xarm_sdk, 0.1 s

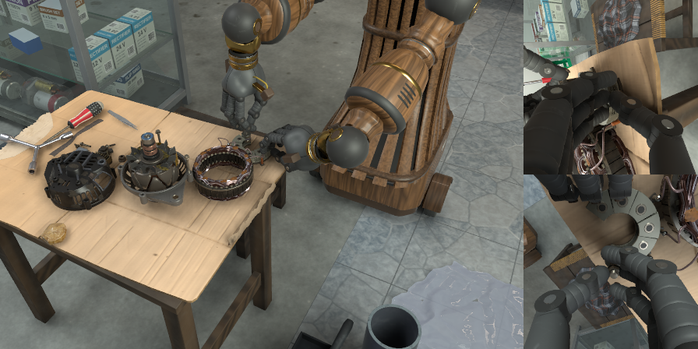R 490 -194 558, 0 0 -100, 93 -38 0, 8, tips 0 -10 144, 23 0 145, 0 16 147, -23 4 145. L 513 -111 526, -29 -79 -54, 20 50 -84, 0, tips 0 7 144, 23 -3 146, 0 -7 147, -23 -7 147. Camera 1271 288 1242, -64 -37 -68, -48 88 -2
right.set_servo_cartesian([490.0, -194.4, 558.1, 179.9, -0.3, 67.8])
right.set_gripper_position(56)
right.move_thumb(0.0, -10.4, 144.2)
right.move_index(23.0, 0.0, 144.7)
right.move_middle(0.0, 15.6, 146.9)
right.move_ring(-23.0, 4.3, 144.6)
left.set_servo_cartesian([513.3, -111.3, 525.8, -122.9, 0.7, 159.0])
left.set_gripper_position(0)
left.move_thumb(0.0, 6.7, 143.8)
left.move_index(23.0, -3.4, 145.7)
left.move_middle(0.0, -7.3, 147.2)
left.move_ring(-23.0, -7.4, 146.8)

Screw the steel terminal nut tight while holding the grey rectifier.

right.set_servo_cartesian([490.7, -193.5, 558.0, 179.9, -0.2, 43.3])
right.set_gripper_position(0)
right.move_thumb(0.0, -3.8, 141.6)
right.move_middle(0.0, 8.8, 144.4)
right.move_ring(-23.0, 4.3, 144.8)
left.set_servo_cartesian([512.5, -111.4, 524.4, -123.0, 0.5, 159.0])
left.move_thumb(0.0, 4.2, 142.4)
left.move_index(23.0, -4.1, 146.4)
left.move_middle(0.0, -2.5, 145.3)
left.move_ring(-23.0, -2.8, 145.1)
